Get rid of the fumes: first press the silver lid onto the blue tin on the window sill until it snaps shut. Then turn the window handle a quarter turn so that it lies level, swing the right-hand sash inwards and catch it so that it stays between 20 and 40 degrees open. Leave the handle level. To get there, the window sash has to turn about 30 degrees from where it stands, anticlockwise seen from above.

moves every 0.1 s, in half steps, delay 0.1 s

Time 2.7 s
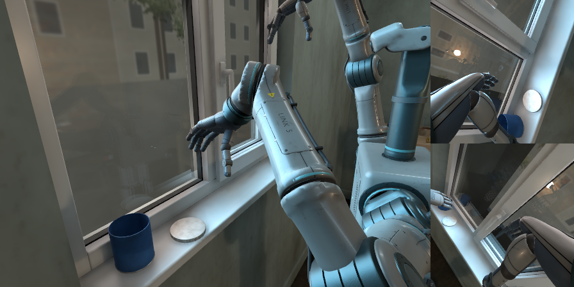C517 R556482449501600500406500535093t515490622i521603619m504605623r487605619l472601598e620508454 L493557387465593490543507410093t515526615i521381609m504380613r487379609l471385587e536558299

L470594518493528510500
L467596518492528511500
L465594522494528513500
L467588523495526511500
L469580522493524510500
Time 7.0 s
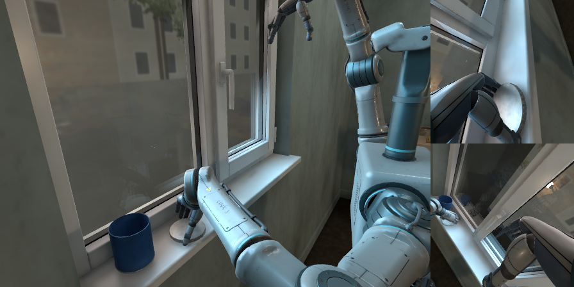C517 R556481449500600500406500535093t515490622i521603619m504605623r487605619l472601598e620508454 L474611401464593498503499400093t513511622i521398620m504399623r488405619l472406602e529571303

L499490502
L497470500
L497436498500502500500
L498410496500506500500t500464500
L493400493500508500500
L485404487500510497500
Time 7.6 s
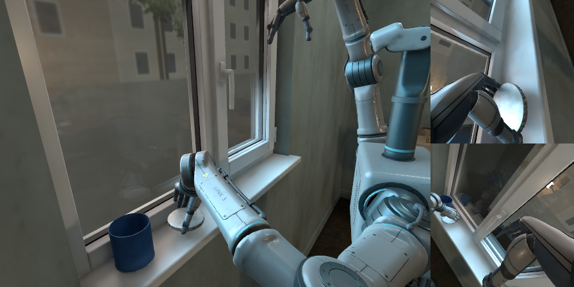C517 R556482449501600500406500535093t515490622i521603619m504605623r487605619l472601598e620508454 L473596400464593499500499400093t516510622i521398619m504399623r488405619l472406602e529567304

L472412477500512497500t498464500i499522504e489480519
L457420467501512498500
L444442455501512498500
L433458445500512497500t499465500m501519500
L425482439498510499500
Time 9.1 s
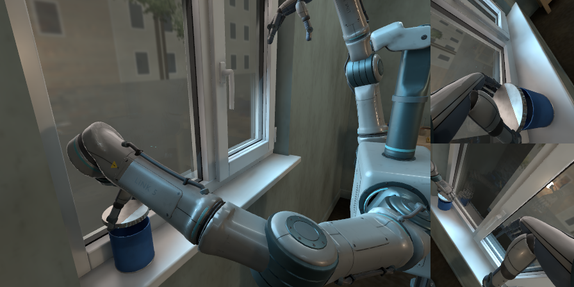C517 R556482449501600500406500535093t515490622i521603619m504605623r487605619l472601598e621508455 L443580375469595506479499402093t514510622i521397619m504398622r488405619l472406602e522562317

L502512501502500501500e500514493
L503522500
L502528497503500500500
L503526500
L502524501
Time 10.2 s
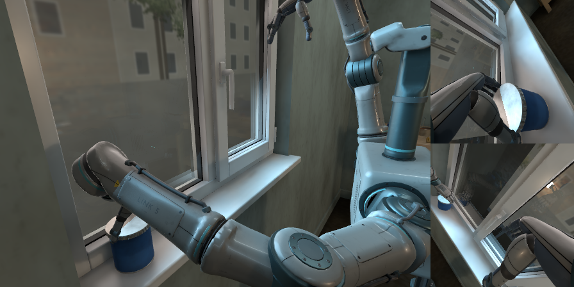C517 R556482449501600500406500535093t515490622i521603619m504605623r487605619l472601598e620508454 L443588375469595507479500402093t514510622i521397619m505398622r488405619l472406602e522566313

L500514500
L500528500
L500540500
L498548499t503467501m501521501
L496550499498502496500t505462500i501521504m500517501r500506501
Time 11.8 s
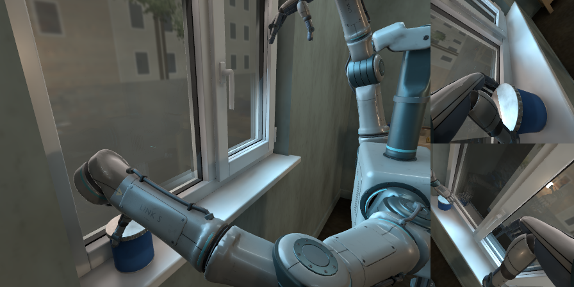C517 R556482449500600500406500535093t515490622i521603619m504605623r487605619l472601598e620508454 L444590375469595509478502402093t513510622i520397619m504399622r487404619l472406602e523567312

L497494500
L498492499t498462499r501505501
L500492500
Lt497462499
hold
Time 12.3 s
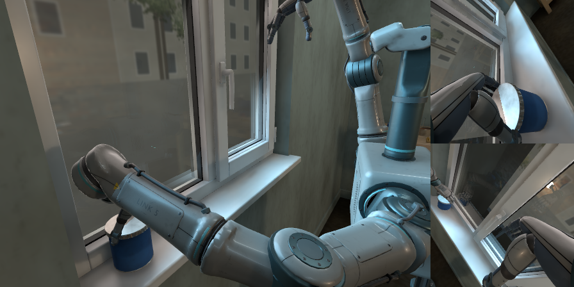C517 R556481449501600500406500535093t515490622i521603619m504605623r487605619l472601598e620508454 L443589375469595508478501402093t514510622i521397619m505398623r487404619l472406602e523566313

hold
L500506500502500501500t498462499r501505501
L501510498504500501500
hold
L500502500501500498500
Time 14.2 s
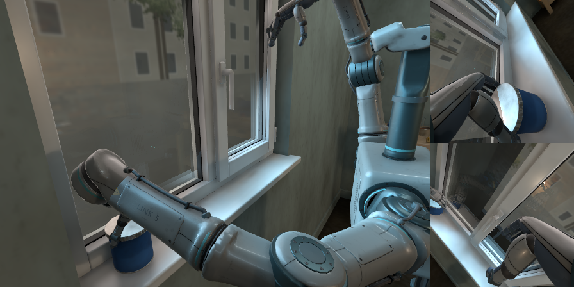C517 R552486449491600500411492546068t515506622i521589623m504589623r488589619l472591604e627509463 L444590375470595509478503402093t511514620i521392617m505395622r487400620l472403601e523567312

R474532499498528523500t500506500i500490500m500489500r500488500l500489503e517514542 L500490500t501513494i500490492m499489492
R474532499498526523500t500505500i500498500m500495500r500495500l500490502e509514539 L500482500m499492494
R472532497498526523500t500505500m500495500r500496500l500495501e504512532 L502468497t502502498r500493495
R471534499497528522500t500506500i500497500m500498500l500498500e499510526 L507456493t502501499
R471534499497528522500t500503499i500492499m500496499e495510521 L520446485
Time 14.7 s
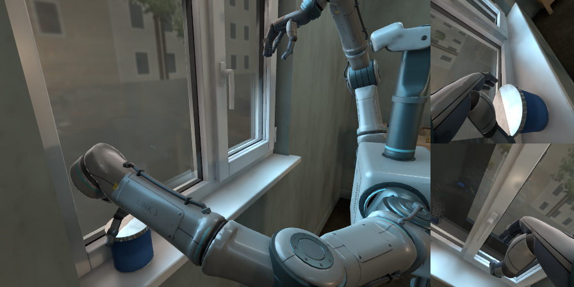C517 R544494449470595503429476566045t515517622i521579623m504576623r488576619l473578607e630513472 L444585375470595509478503402093t512527614i521380608m504378612r488380610l471384587e523564313

R474532499498528523500t500500499i500499500m500499500e493508517 L533442474500498503500
R474532499498526523500t500502499i500497500m500499500e492506511 L544448465499492509500
R474532499497526522500t500501500i500502500m500501500l501498501e487506508 L552460461499488512500
R471534499497528522500e482504504 L559472456501486513500
R471534499497528522500l500499500e481500499 L560482454500486514500
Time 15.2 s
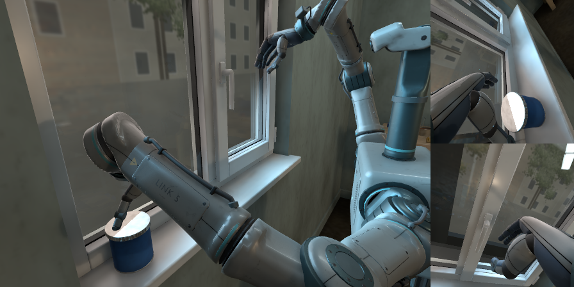C517 R536503449452587511455465582039t515520621i521574623m504575623r488575619l473577607e627515475 L454572367462592507485501401093t512527614i521380608m504378612r488378609l471384587e532566300

R470534501498528523500l499501500e481498496 L562488454498486513500
R470532501499528522500e485494487 L564490455499486512500
R472534502498526520500l500501500e490490476 L561494455499488512500
R472534502497526522500e491490471 L560498454498488513500
R473530503498526520500 L555498461499488512500
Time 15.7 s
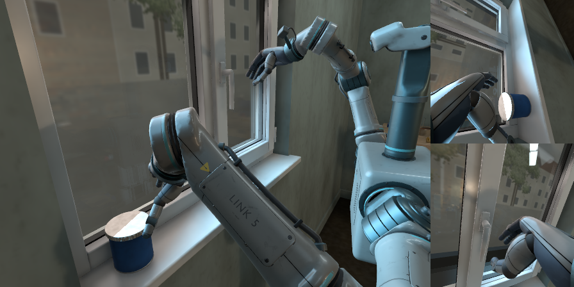C517 R527512451439576523485460591040t515520622i521575623m504575623r488575619l472577607e623513471 L471568354449586500498499400093t512527614i521380608m504378612r488378609l471384587e548576287

R475528504497522518500 L546500466500490510500
R479522505497518515500e496488468 L533500474500492507500
R485516504499514512500e504486466 L524502483499494504500
R493508503e506492477 L513500492
hold
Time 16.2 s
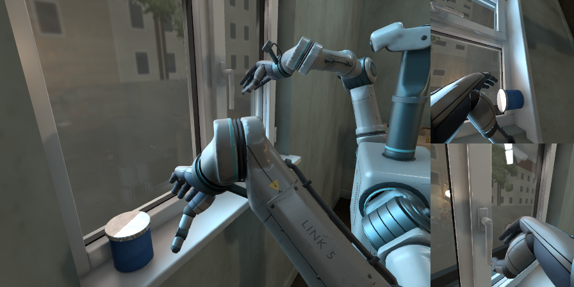C517 R522517452434567533506461592040t515520622i521575623m504575623r488575619l473577607e622510464 L480568346443582496506499400093t512527614i521380608m504378612r488378609l471384587e556582283

hold
hold
hold
hold
hold
L500498500
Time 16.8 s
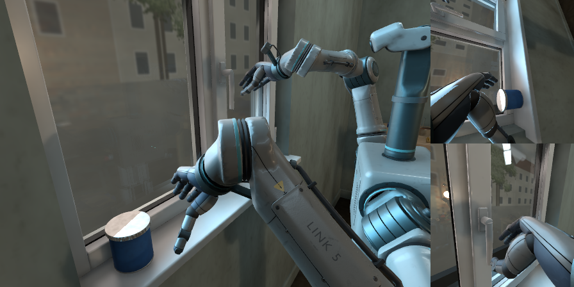C517 R522518452434567534507461592040t515520622i521575623m504575623r488575619l473577607e623510463 L481568346443582496506499400093t512527614i521380608m504378612r488378609l471384587e556582283

hold
hold
hold
R489512505
R479524512
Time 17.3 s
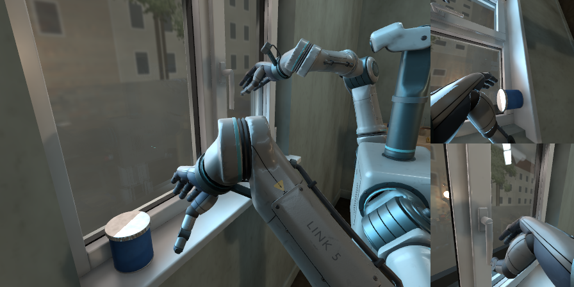C517 R521519452434567534507461592040t515520622i521575623m504575623r488575619l473577607e622510463 L481568346443582496506499400093t512527614i521380608m504378612r488378609l471384587e556582283

R470532518
R466536520e486502500
R466538520e485502497
R470534518e483502500
R477526515
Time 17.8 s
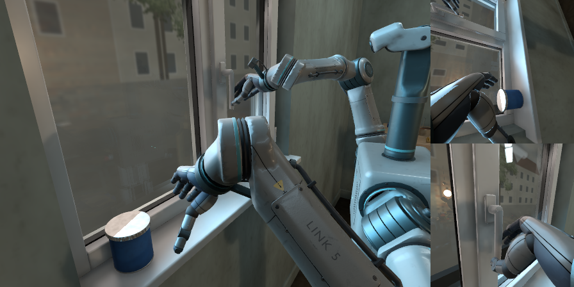C517 R513527457434567534507461592040t515520622i521575623m504575623r488575619l473577607e619511464 L481568346443582496506499400093t512527614i521380608m504378612r488378609l471384587e556582283

R485518514
R500510520 L500500500
R517504527
R527500531
R531498536503502500500
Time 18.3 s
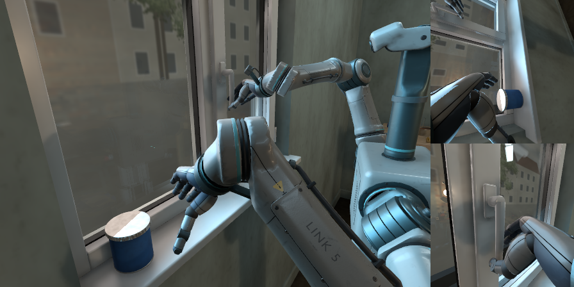C517 R513531462434567533507461592045t519515622i521575623m504575623r488575619l473577607e618512466 L481568346443582496506499400093t512527614i521380608m504378612r488378609l471384587e556582283

R531492542512504494500t493508499
R534484549521504488500t491513498e519506521
R535476554525506486500t486521497e511512530 L506496509
R537468558530506485500t482527496e506516533
R537460558532506486500t481532494e503516534
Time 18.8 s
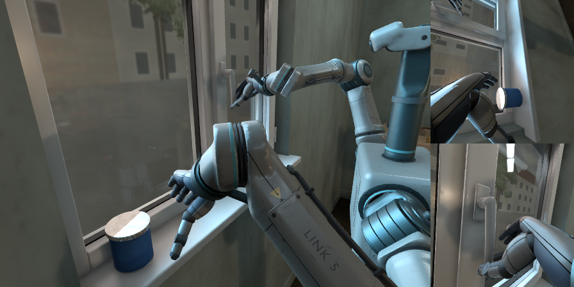C517 R519527470442566547504445583060t528500624i521575623m504575623r488575619l473577607e623514472 L480569344443582496506499400093t512527614i521380608m504378612r488378609l471384587e556582283

R533454553532506486500t482536492e501516533
R531448546534506487500t484539490e502514528
R528444540534504487500t487541488e502514528
R524440535533504489500t491540487e496516529
R522436531534504487500t494538487e498514523
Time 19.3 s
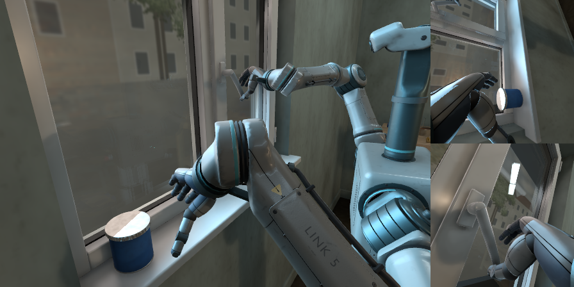C517 R523519476451559564497425566052t511508623i521575623m504575623r488575619l473577607e622516478 L480568345443582496506499400093t512527614i521380608m504378612r488378609l471384587e556582283

R518440523535504488500t499537487e500510514 L505496506
R512444514535502488500t502535487e499508512
R506442509535500488500t505534488e492512519
R505438506531500490500t507534488e487516522
R505442503527500493500t509534488e490512517
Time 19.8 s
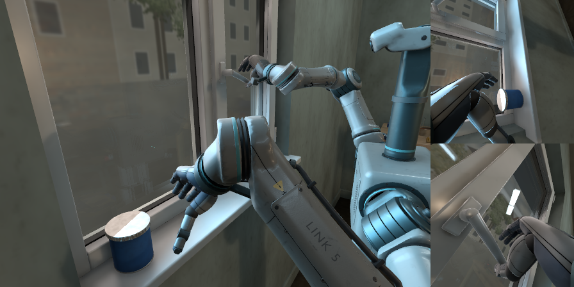C517 R524507480459542581484410540045t505515622i521575623m504575623r488575619l473577607e619520483 L481568346443582496506499400093t512527614i521380608m504378612r488378609l471384587e556582283

R507448497523500495500t509534488e498506506
R506456495517500497500t510534488
R506464495510500500500t511534488
Rt511534488
Rt510535488
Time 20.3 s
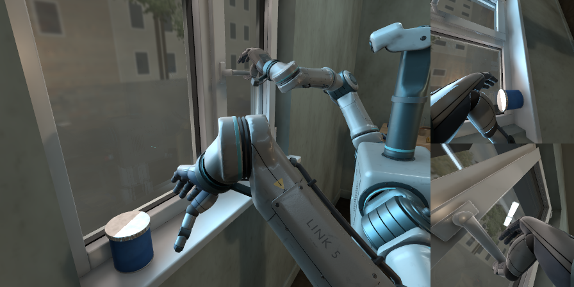C517 R524502480460534585480406528044t509516622i521575623m504575623r488575619l473577607e619521484 L481567346443582495506499400093t512527614i521380608m504378612r488378609l471384587e556582283

Rt509535488
R507476490500502503500t509534488
Rt508534488
Rt508534489
R505478489t504520496i500496500m500495500r500495500l500495500
R505492489495500504500t501507500
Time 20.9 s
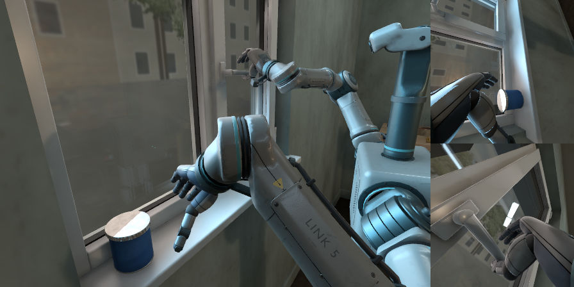C517 R524502481461534585480406528042t515518621i521575623m504575623r488575619l473577607e619522485 L481568346443582495506499400093t512527614i521380608m504378612r488378609l471384587e556582283

R507510490492500504500t501504500i500496500r500495500l500495500
R505520489t501503500i500496500m500496500r500495500l500492500
R503522492t500500501i500496500m500496500r500495500l500492500
R501518498497500500500t500499500i500496500m500496500r500495500
R502514501i500496500m500496500r500495500l500496500 L499500502
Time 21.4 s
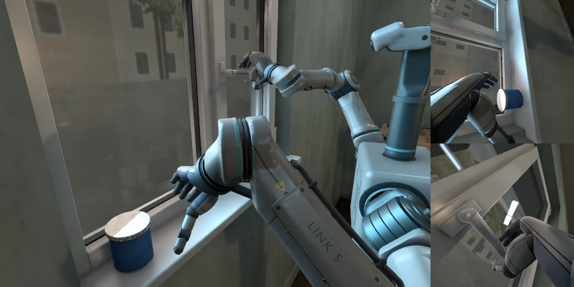C517 R525506479460535584482406530032t515521622i521568623m504567623r488567619l472566607e620521485 L481568346443582496506499400093t512527614i521380608m504378612r488378609l471384587e556582283

Ri500496500m500496500r500495500l500497500
R502500497i500495500m500496500r500495500l500497500
R503498495500498500500i500495499m500496500r500495500l500497500
R505500496i500495499m500496500r500499500
R508500496500498500500m500496500r500500499l500498500e504506508
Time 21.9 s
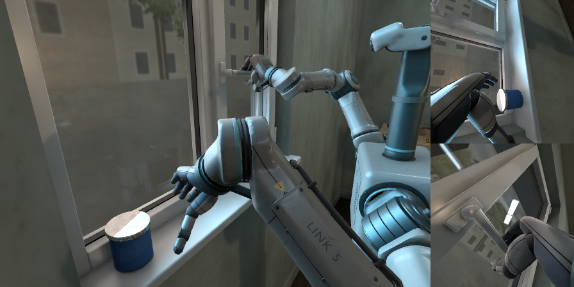C517 R526507479459536584482407531026t515520622i521561622m504561623r487562620l472561607e621521485 L481568346443582496506499400093t512527614i521380608m504378612r488378609l471384587e556582283

R513500492500496500500i500499500m500498500l500498500e507506510
R521500488500492500500m500500499l500498500
R533498482502488501500t500507499i500502500m500497498
R545500478502486501500t501519496i499495499m500493497r501497499e529518525
R553500474500484500500t503530490i499487496m500488496r501496499e526528536
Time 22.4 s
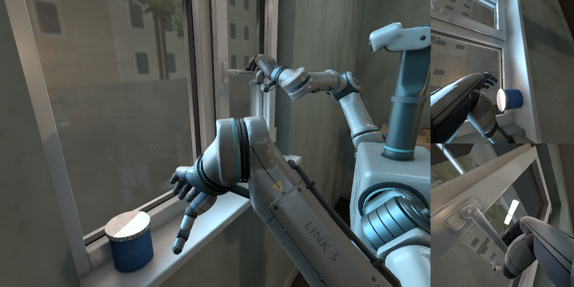C517 R531508476453535581480407529024t515524621i521562623m504564624r487563619l472558607e626524489 L481568346443582496506499400093t512527614i521380608m504378612r488378609l471384587e556582283

R557500475500480500500t504532486i499482494m501485494r501496499e531534539
R562502475500480500500t503522489r500496499e533538540
R562502478500480500500t503524488i499483494m501484494l500497500e537538534
R560502481500480500500t503524488i499482494m500483494r500496499e542536530
R556502483500482500500t503525488m500483494l500497500e537536527
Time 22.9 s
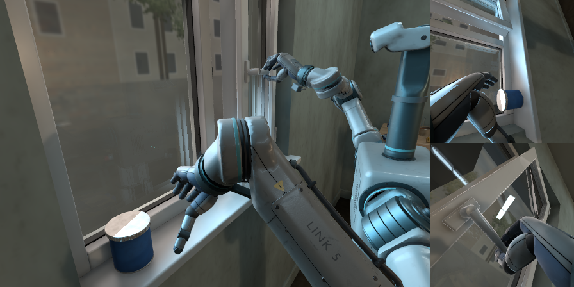C517 R546507469439535571475406525008t516537619i520558622m505561624r487560619l472557607e635534499 L481568346443582496506499400093t512527614i521380608m504378612r488378609l471384587e556582283

R554502487498482499500t503527487i500482494m500484494l500497500e530540526
R549504490498484499500e531538522
R545504492500486500500e534534517
R543500491500488500500t503524487i501483493m501489497r501494498l500496499
R539498493500488500500t504522488i501483492m501491497r500498500
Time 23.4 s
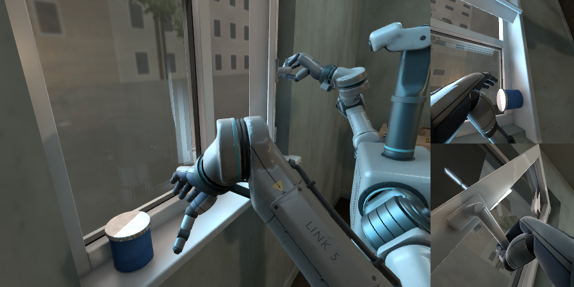C517 R558508466428535560471406521000t516544617i519552620m504548620r488557618l472553607e644544504 L480568346443582496506499400093t512527614i521380608m504378612r488378609l471384587e556582283

R527500497500490500500i501482492
R520500500500494500500t503520489i501484493m501493497
R513500499500496500500t503517492i501485494m501496499
R511498498498496499500t502514494i500486494
Rt502516493i499484494
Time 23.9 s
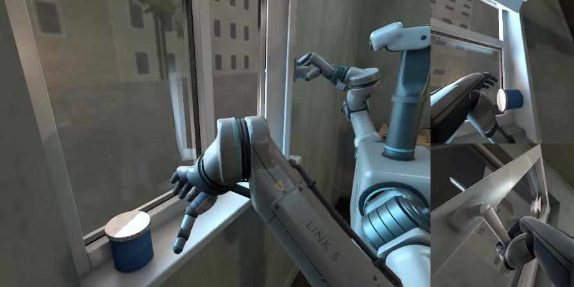C517 R564508465424535555470406518000t516545617i519553621m504544620r488556618l471550606e649548506 L481568346443582496506499400093t512527614i521380608m504378612r488378609l471384587e556582283

R503498500500500500500t502519490i499483492m501495497r500499500
Rt502520489i495484493m501494497
Rt503523488i495483492
Rt503523487i495482491r500499500
hold
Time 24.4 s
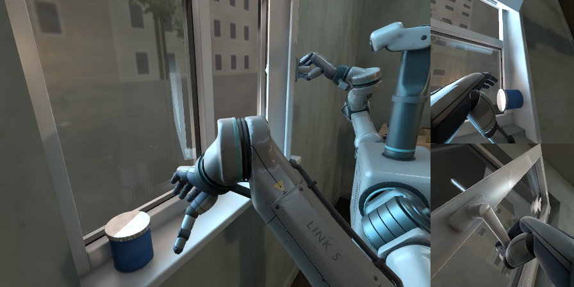C517 R565508465424535555470407518000t516546618i522552620m505543621r488554618l471550606e649549506 L481568346443582496506499400093t512527614i521380608m504378612r488378609l471384587e556582283

Rt504524486i497480490r500499500
R501496498r500498500
Rt504525485m501494496
Ri497479490
Rr500498499
hold
R503498500t503514494i498490496m501497499r500499500l501500500
R504498498t501500500i500501500m500500501r500501500l501500500
Rt500498500i500502501m500502500r500503500l500502500
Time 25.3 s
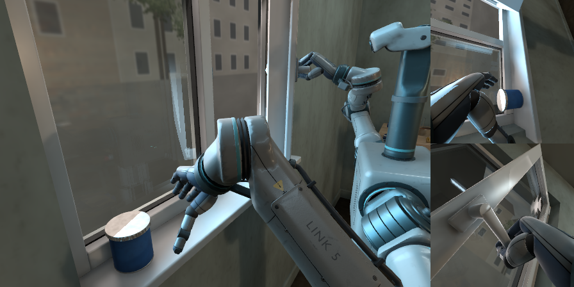C517 R565508465424535555470406518000t516545619i521553621m504543621r487553618l471550606e649548506 L481568346443582496506499400093t512527614i521380608m504378612r488378609l471384587e556582283

R504498498t500496500i501503501m499504500r500504500l500504501
R505498496t499488501i500510502m498516500r500511501l501514501
Rt499470503i501516502m497535502r500522501l500521501
R502500497t499466502i499521501m499529501l501525500
R501500498t499481502i499517500m501520501l500515499
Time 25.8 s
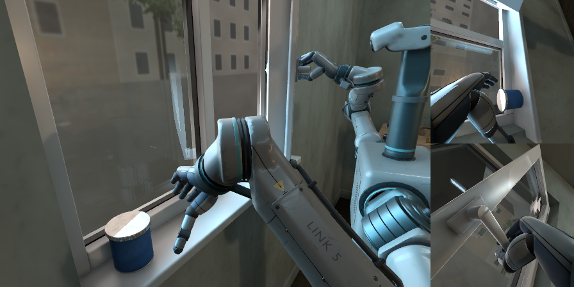C517 R566507464424535555470407519026t516526621i522567623m501567623r487570620l471567608e649548505 L481568346443582496506499400093t512527614i521380608m504378612r488378609l471384587e556582283

R504500498t500495500i499510499m502508500r500507500l501510499
R509496494l501505499e494498501
R517492490t500502500e490496500
R525490486m501500500e495492497
R534486483e505490493
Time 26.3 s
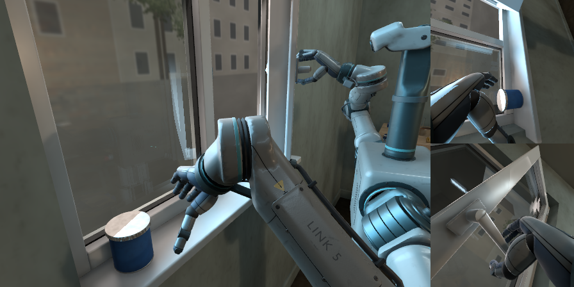C517 R568506463424536554469407519051t515515622i521580623m503580623r487580619l472582606e648547505 L481568346443582496506499400093t512527614i521380608m504378612r488378609l471384587e556582283

R547480482i500499500e505490493
R551478487e502496497
R546480494
R537484499
R527488504
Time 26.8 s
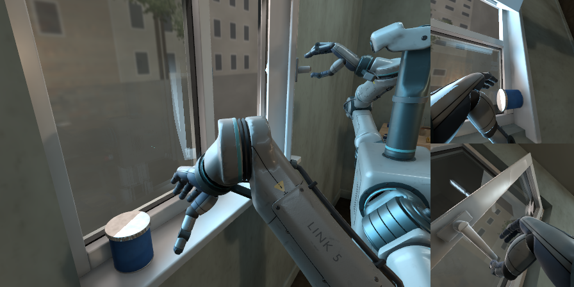C517 R580501459424536554469407518050t515515622i521580623m504580623r487580619l472582606e651546504 L481568346443582496506499400093t512527614i521380608m504378612r488378609l471384587e556582283

R517494504
hold
hold
R500500500
hold
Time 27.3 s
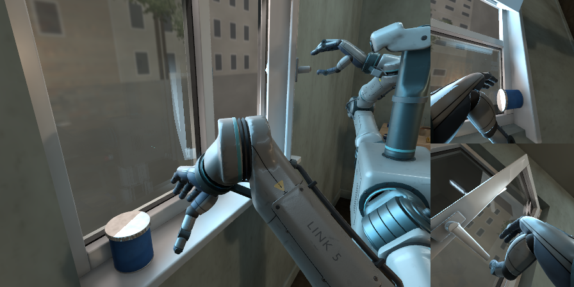C517 R583500460424536554469407519050t515515622i521580623m504580623r487580619l472582606e652547504 L481568346443582496506499400093t512527614i521380608m504378612r488378609l471384587e556582283

hold
hold
hold
hold
hold
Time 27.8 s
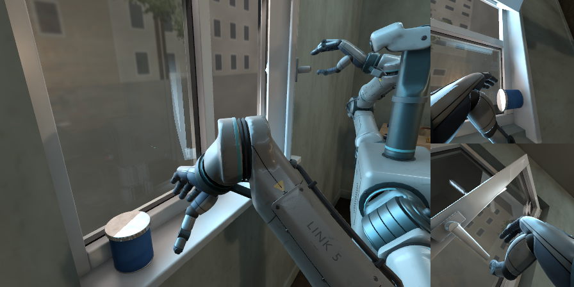C517 R584500460424536554469407519050t515515622i521580623m504580623r487580619l472582606e652547504 L481568346443582496506499400093t512527614i521380608m504378612r488378609l471384587e556582283

done
